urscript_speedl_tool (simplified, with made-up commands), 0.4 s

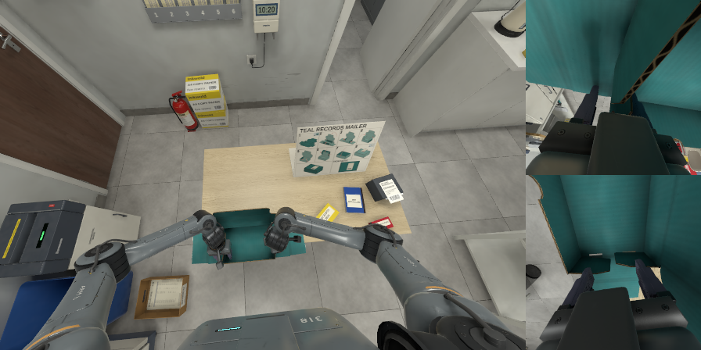R 49 861 12, 0 100 1, -20 -1 98, 77. L -187 923 -61, 4 91 -41, 100 0 9, 52. Base. Camera 1745, 0 93 36, 100 0 0

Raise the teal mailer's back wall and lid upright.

right: speedl(in_tool([0.000, 0.000, 0.000, 0.00, 0.00, 0.00]), a=5)
right: rq_move(44)
left: speedl(in_tool([0.008, -0.001, 0.012, 0.00, -0.23, -0.01]), a=5)
left: rq_move(222)
set_base([0.000, 0.000, 0.000])
